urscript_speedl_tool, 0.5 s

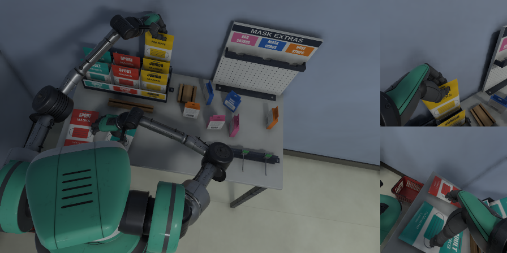R -181 1195 464, -2 100 -5, -97 0 23, 96, tips 15 -18 120, 21 111 121, 4 112 122, -12 112 119, -28 109 99. L 15 930 781, 48 88 3, -24 17 -95, 0, tips 16 -39 123, 22 -53 126, 4 -50 125, -13 -47 122, -28 -49 109. Base. Camera 2043, 12 91 40, 99 -13 0

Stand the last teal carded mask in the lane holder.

speedl(in_tool([-0.028, -0.057, 0.035, 0.00, -0.01, -0.03]), a=5) # right
rq_move(0) # right
set_thumb([0.000, 0.000, 0.000]) # right
set_index([0.000, 0.000, 0.000]) # right
set_middle([0.000, 0.000, 0.000]) # right
set_ring([0.000, 0.000, 0.000]) # right
set_little([0.000, 0.000, 0.000]) # right
speedl(in_tool([-0.048, 0.013, 0.084, 0.11, 0.02, 0.02]), a=5) # left
rq_move(255) # left
set_thumb([0.000, 0.000, 0.000]) # left
set_index([0.000, 0.000, 0.000]) # left
set_middle([0.000, 0.000, 0.000]) # left
set_ring([0.000, 0.000, 0.000]) # left
set_little([0.000, 0.000, 0.000]) # left
set_base([0.000, 0.000, 0.000])
